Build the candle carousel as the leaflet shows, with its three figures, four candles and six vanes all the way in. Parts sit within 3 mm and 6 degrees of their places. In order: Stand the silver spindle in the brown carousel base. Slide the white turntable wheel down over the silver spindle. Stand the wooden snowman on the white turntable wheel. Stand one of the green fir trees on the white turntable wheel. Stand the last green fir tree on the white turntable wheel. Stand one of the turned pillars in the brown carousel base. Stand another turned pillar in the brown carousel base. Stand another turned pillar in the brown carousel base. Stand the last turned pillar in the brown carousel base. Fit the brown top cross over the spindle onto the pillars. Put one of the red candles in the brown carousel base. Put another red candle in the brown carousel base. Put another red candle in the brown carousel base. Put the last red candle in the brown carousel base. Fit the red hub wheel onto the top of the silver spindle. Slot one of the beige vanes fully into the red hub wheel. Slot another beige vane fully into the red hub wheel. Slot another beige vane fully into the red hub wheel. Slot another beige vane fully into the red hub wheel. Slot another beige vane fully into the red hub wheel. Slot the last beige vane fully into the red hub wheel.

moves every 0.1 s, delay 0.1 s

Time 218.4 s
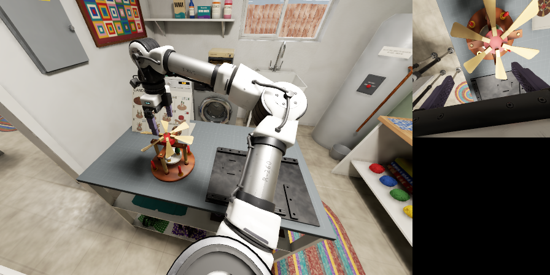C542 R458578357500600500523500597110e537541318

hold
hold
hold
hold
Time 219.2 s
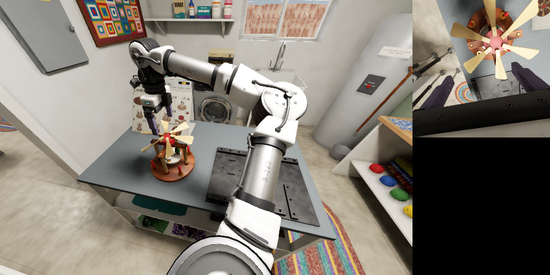C542 R458578357500600500523500597110e537541318

done
